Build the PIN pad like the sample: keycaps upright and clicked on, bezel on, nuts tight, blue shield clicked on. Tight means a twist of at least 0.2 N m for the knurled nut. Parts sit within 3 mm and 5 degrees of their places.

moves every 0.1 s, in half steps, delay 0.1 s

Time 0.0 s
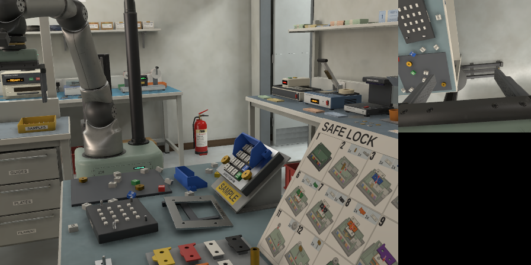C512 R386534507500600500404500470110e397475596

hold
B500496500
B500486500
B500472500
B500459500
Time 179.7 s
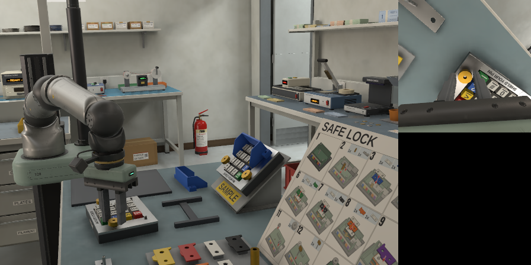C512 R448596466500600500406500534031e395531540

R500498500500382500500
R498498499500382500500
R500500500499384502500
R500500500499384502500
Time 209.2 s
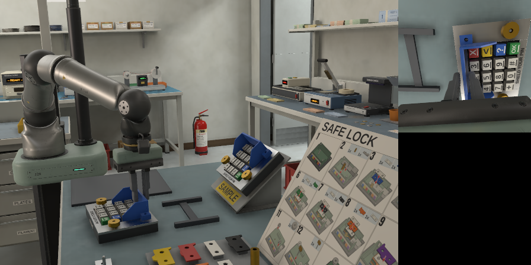C512 R459594492500600500408500460016e389514544

R498476499
R500462500
R500454500
R501456503
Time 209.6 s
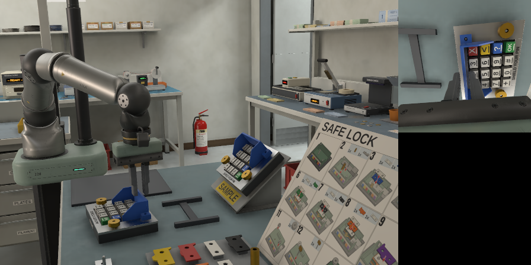C512 R459588492500600500408500460016e388512545

R505458510500498500540
R512452527500498500540
R521446545500496500540
R530458562500496500540
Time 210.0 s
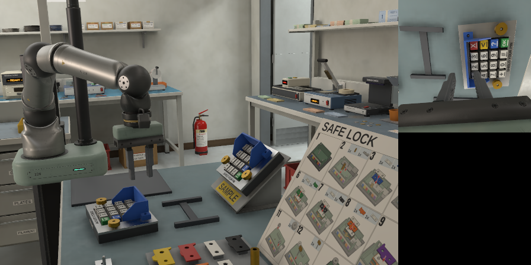C512 R461578495500600500409500459049e388508548

R535478573500496500540
R531492567500494500524e505480518
R525500552
R513506530500498500500
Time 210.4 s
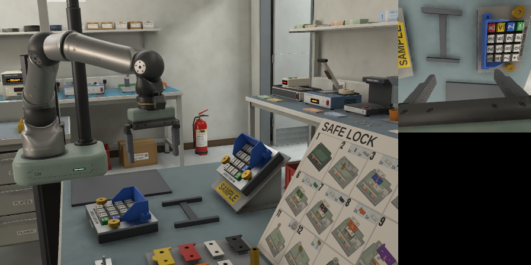C512 R468572509500600500410500455110e389501553

R508504515
hold
hold
hold
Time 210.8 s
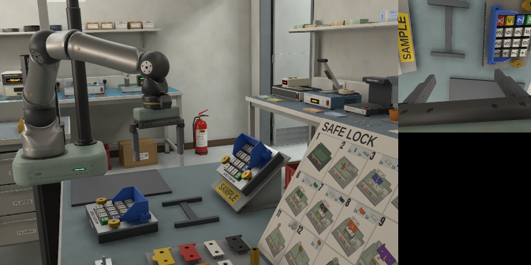C512 R470573513500600500411500455110e390500554

hold
hold
hold
hold
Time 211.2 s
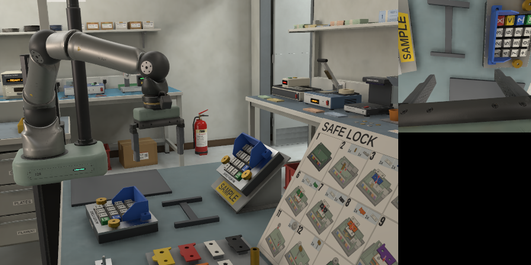C512 R470573513500600500411500455110e390500554

hold
hold
hold
hold
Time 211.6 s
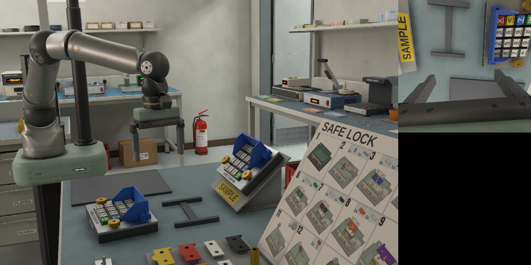C512 R470573513500600500411500455110e390500554

done
